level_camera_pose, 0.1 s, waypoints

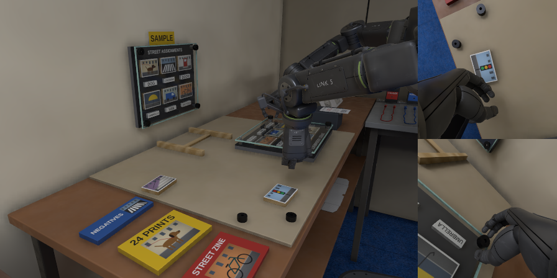R 261 333 1276, 2 100 -1, -87 2 49, 31, tips 12 17 104, 20 62 105, 4 61 105, -8 33 51, -18 33 46. L 192 293 721, 12 61 79, 4 -79 61, 14, tips 13 -26 104, 20 -52 105, 6 -53 106, -8 -34 55, -18 -33 50. Base. Camera 394, -1 32 95, 100 2 0
R565583569502600499413502549031t500500500i500500500m500500500r500500500l500500500 L548573430512561579504421561014t500500500i500500500m500500500r500500500l500500500 B500500500

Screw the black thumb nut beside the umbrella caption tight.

R565583570501600500400501491032t500499500m501500500r499501503 L548573430512560579504420560015
